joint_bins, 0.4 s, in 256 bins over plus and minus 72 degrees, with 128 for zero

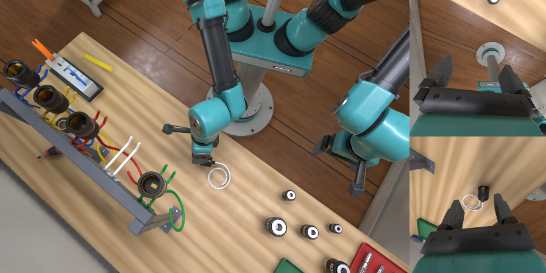R joints -19 39 101 -43 44 122, 677 -119 141, 22 -9 -97, -94 -30 -18, 62. L joints -10 26 98 -22 62 13, 609 258 235, 0 0 -100, -15 -99 0, 94. Camera 840 -53 842, -29 -8 -95, -28 96 0

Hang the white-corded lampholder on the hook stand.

130 141 113 155 139 123 167 128 128 128 128 128 128 255
